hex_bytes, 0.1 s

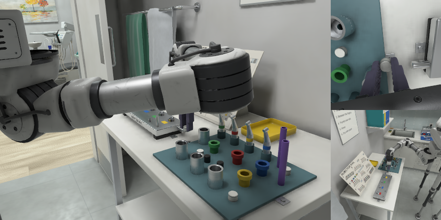R 52 311 762, 0 100 0, -61 0 79, 19. Base. Camera 370, -1 32 95, 100 5 0

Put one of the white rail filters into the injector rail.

7CC91E7D5800800800DF6800800800
